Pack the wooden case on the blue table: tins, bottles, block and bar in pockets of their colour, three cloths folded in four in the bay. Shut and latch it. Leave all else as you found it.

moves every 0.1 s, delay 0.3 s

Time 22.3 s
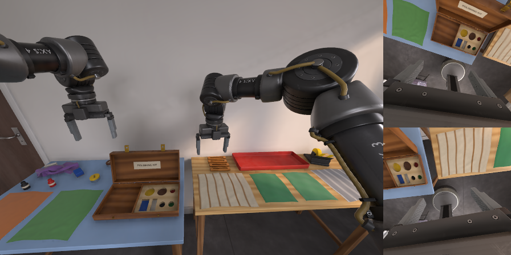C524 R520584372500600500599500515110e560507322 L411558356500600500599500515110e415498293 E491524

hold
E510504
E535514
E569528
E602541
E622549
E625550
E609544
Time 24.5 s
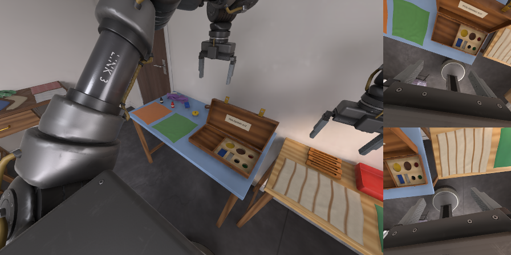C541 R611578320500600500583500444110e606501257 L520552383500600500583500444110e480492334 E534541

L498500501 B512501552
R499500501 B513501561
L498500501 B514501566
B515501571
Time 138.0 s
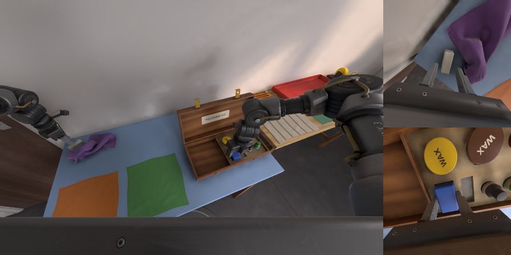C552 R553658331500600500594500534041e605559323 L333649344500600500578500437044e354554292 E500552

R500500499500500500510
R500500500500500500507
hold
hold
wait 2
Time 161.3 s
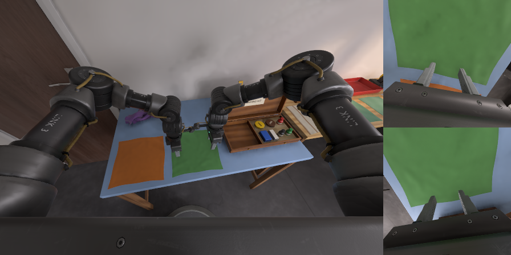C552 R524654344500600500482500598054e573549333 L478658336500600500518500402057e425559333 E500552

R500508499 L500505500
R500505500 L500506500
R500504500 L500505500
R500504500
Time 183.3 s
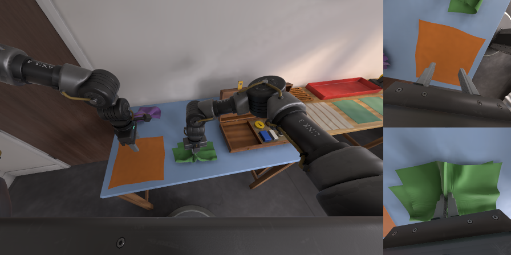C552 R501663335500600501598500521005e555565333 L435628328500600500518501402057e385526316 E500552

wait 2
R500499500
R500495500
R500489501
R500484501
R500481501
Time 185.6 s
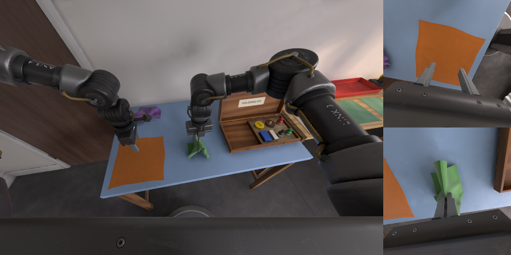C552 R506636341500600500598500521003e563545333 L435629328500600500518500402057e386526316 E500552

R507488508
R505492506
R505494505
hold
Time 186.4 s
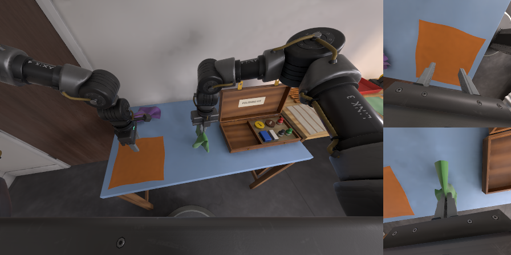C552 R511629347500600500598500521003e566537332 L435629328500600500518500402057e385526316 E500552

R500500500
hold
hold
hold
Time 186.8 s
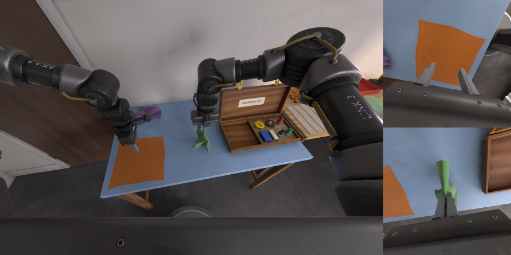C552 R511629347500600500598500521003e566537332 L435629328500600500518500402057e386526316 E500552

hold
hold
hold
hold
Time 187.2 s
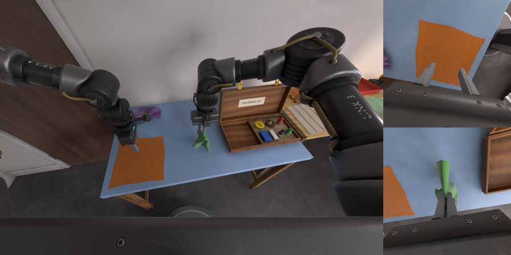C552 R511629347500600500598500521003e566537332 L435629328500600500518500402057e386526316 E500552

hold
hold
hold
hold
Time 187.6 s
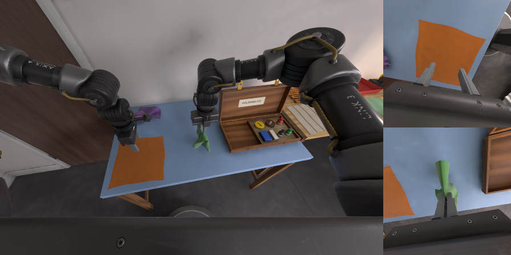C552 R511629347500600500598500521003e566537332 L435629328500600500518500402057e386526316 E500552

hold
hold
hold
hold
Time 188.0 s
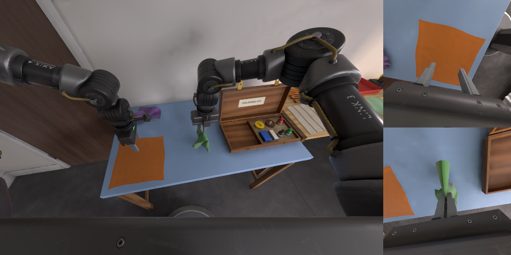C552 R511629347500600500598500521003e566537332 L435629328500600500518500402057e386526316 E500552

hold
hold
hold
hold
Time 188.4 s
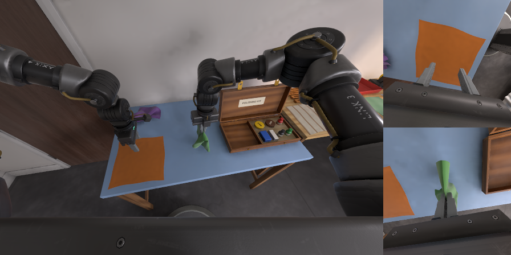C552 R511629347500600500598500521003e566537332 L435629328500600500518500402057e386526316 E500552

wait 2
R503501501
R506503503
R511505506499501501500
R514507507499501502500
R517508508
R518508507500501502500
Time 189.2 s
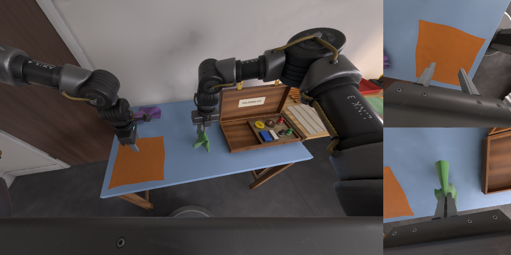C552 R512629347500600500598500521003e567537332 L435629328500600500518500402057e386526316 E500552

R519508507500501502500
R519508506500502503500
R519508506500501503500
R519508505499501504500
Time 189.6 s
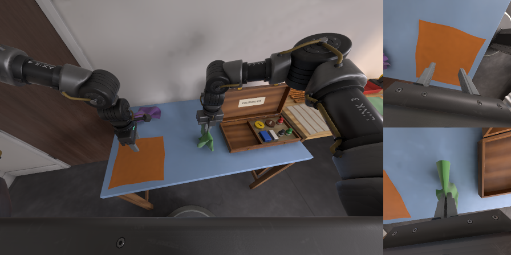C552 R517632350497600499598503520003e573539332 L435629328500600500518500402057e385526316 E500552

R519508504499500504500
R519508504499500504500
R519508503500500504500e524503494
R520507503499500505500
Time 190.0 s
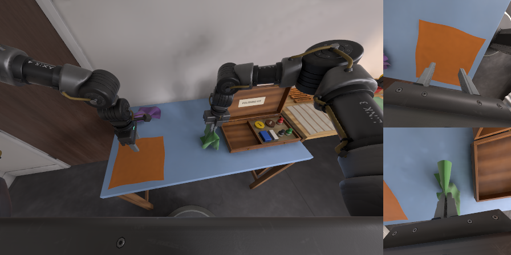C552 R524635352493600499598507518003e581542331 L435629328500600500518500402057e385526316 E500552

R520507503499500505500
R520506504499500505500
R520506504499500505500
R520505504499500505500
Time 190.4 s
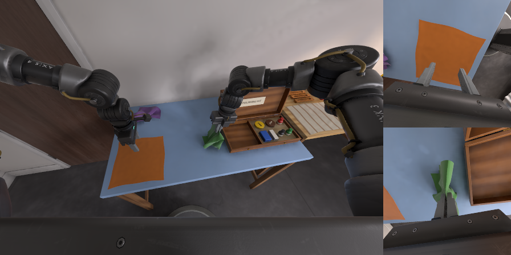C552 R532638354488599498598513518003e590544329 L435628328500600500518500402057e386526316 E500552

R520505503499500505500
R520505503500500505500
R520505503500500505500
R520505504499500505500
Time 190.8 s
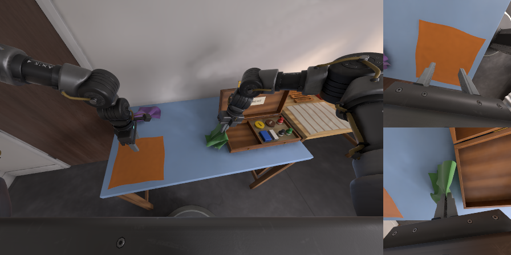C552 R540640355480598496596520518003e601547325 L435628328500600500518500402057e385526316 E500552

R520505504499500505500
R520505504499500505500
R520506503499500505500
R520506503499500505500e514503492
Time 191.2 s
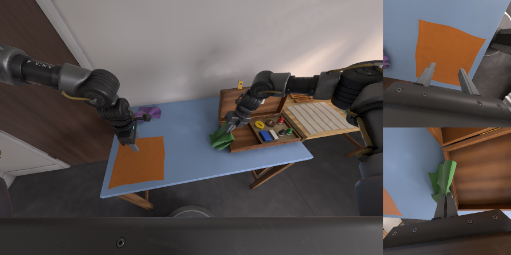C552 R548642357474596495595527518003e609550322 L435628328500600500518501402057e385526316 E500552

R520506503499500505500
R520506503499500505500
R519507503499500506500
R519507504499500506500
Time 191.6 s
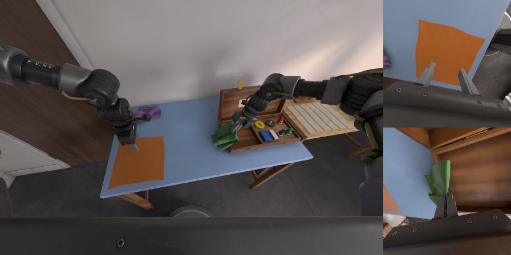C552 R556645358468594494593533517003e614552318 L435629328500600500518500402057e385526316 E500552

R519507504499500505500
R519507504500500505500
R519507503500501505500
R519508503499501505500
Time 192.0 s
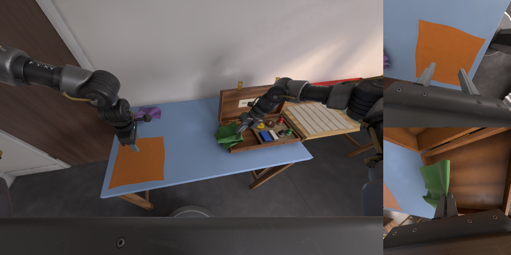C552 R563648360461592493590540517003e618555315 L435629328500600500518500402057e386526316 E500552

R519508503499500505500
R519510503499500504500
R519510503499500504500
R517510503499500504500
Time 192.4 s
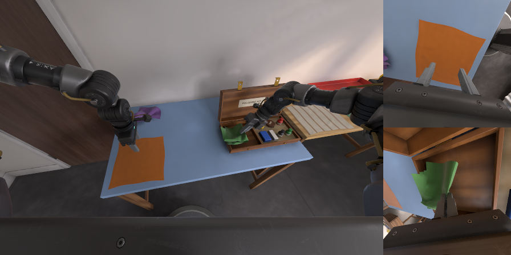C552 R570651361455589492587546516003e621558313 L435629328500600500518501402057e385526316 E500552

R515509503
R512508502500500502500
R510506502
R507505501500500501500
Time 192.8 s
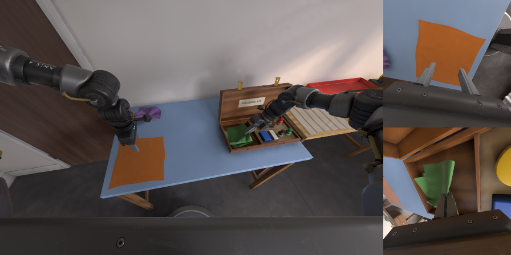C552 R577655362450586491585551515003e621562313 L435629328500600500518501402057e385526316 E500552

hold
hold
hold
hold
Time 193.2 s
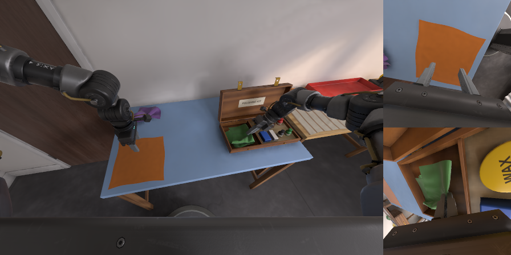C552 R581657363449585491584552515003e621563313 L435629328500600500518501402057e385526316 E500552

R500499500500500500510
R500499500500500500512
R500498500
R500498500500500500516
hold
R501498500
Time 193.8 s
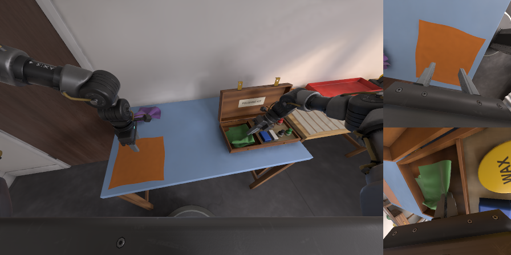C552 R581657363449585491584552515013e621563313 L435629328500600500518500402057e385526316 E500552

R504493500
R509487501
R512480502
R513476502500499500505
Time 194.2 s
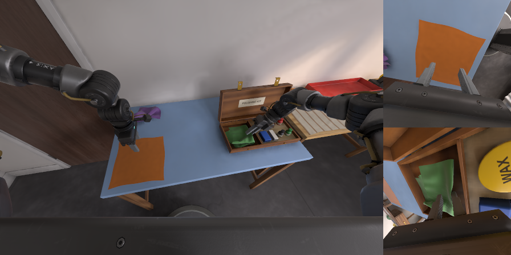C552 R581656363449585491584552515022e621562313 L435629328500600500518500402057e386526316 E500552

R510474500501497496500e504477499
R507475498503495492511e503471497
R503476495504492488500
R502477493505491487506
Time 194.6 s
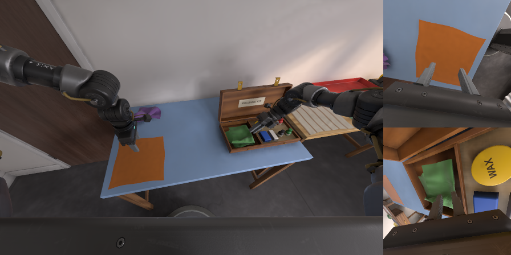C552 R585649364449585491584552516022e623557312 L435629328500600500518501402057e385526316 E500552

R500478491505491486500
R498478490505491486506
R495479488505491486500
R492481486505491487506
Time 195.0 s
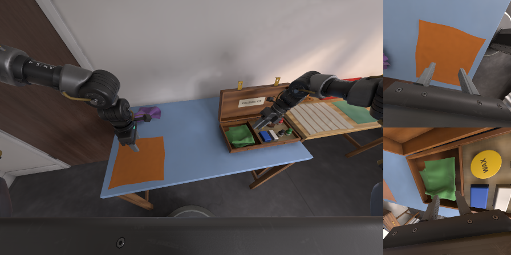C552 R587640362463593491589538527039e624545311 L435629328500600500518500402057e386526316 E500552

R488483483505491487500
R485484481504491487504
R483486482504492488500
R484489484503493490500
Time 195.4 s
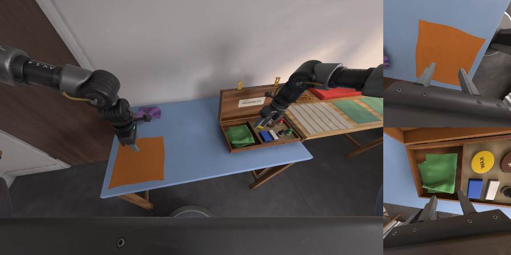C552 R585633358479598494590521538051e624539310 L435629328500600500518500402057e385526316 E500552

R486493487502495493500
R489496490501497495500
R494498494501498497500
hold
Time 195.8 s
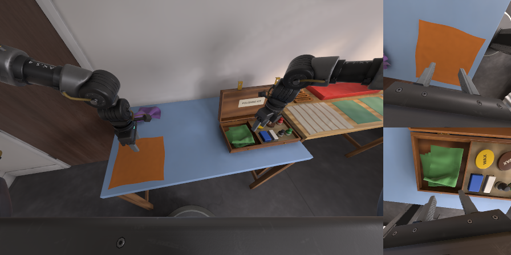C552 R579627350496600499587504549055e620531311 L435629328500600500518500402057e386526316 E500552

hold
hold
R496503504500502500500
R491507508500504500497
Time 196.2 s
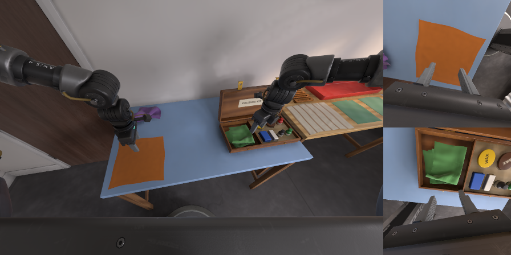C552 R577626348500600501586500551055e619531312 L435629328500600500518500402057e386526316 E500552

R486512513500506500500e482505514
R484516517500508500500
R484519518500510500497
R483521518500511500494
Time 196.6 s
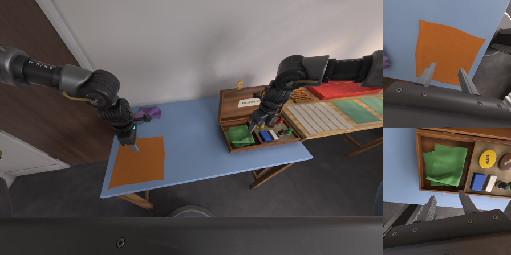C552 R574628351500600500588500548052e615532315 L435629328500600500518501402057e385526316 E500552

R485523517500511500500
R485524515500510500497
R488525512500510500500
R490525510501510500500
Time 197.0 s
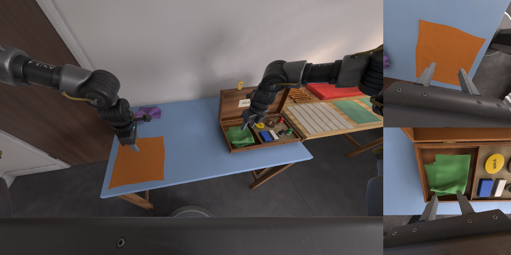C552 R568636358500600500594500535046e607537321 L435629328500600500518501402057e385526316 E500552

R493526507501510500500
R494528506501508500500
R495530504500505501500e489521505
R497531503500502501497e492519505
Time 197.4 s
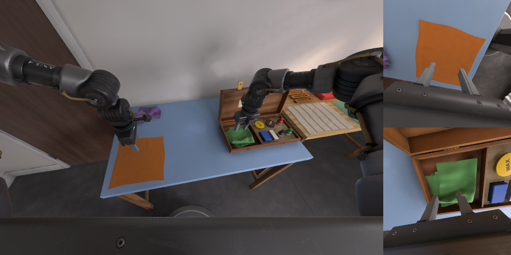C552 R564646362500600500597500522043e602545325 L435629328500600500518501402057e386526316 E500552

R499526499
R499518496
R500510493
R501504491
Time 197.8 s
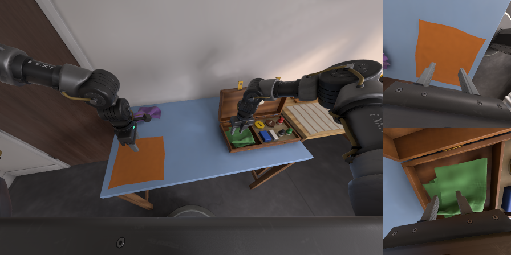C552 R562657363500600500598500518040e598553327 L435628328500600500518500402057e386526316 E500552

R501501489
R501500488
R501500488
R501500489
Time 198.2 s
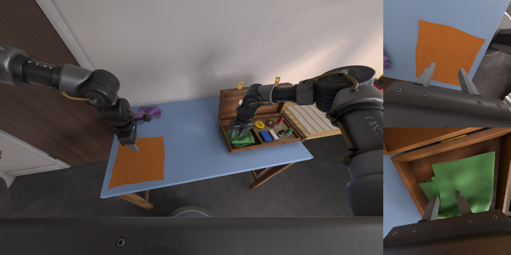C552 R562660360500600500598500518040e599554326 L435628328500600500518501402057e385526316 E500552

R501500489
R501500488
R501500488e509506496
R501500488e510508495
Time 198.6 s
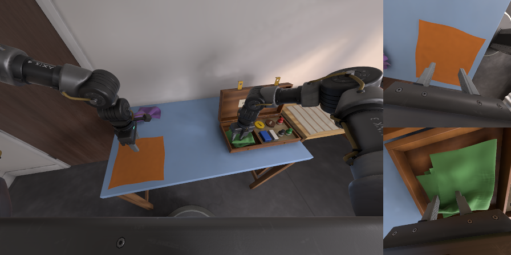C552 R563660356500600500598500518040e602554325 L435628328500600500518500402057e385526316 E500552

R502500488
R501500489
R501500489
R501500489
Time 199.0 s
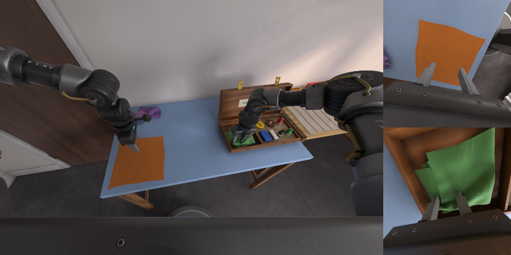C552 R563660352500600500598500518040e605556323 L435628328500600500518500402057e385526316 E500552

R501500488
R501499488
R501494491
R501489495500500500503
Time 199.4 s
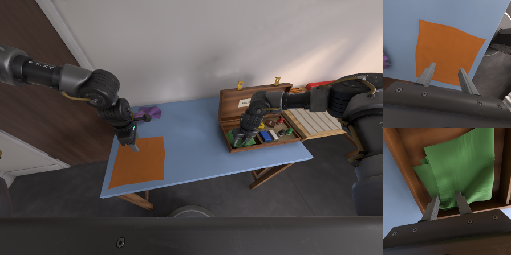C552 R564660347500600500598500518040e608557322 L435629328500600500518500402057e386526316 E500552

R501482496500498500500
R501477496500495500504
R503471496500492500500
R504469496500491500504
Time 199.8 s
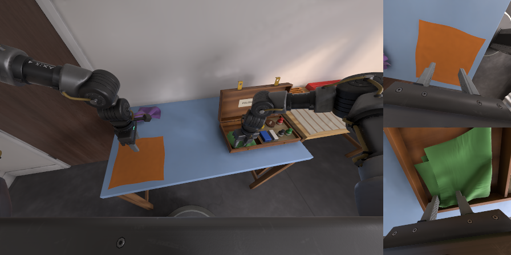C552 R564657345500600500598500518043e610556321 L435629328500600500518500402057e385526316 E500552

R505468497500490500500e507475494
R506469497500490500503e505474494
R507469497500490499500e507477493
R508469498500490499503e507478492
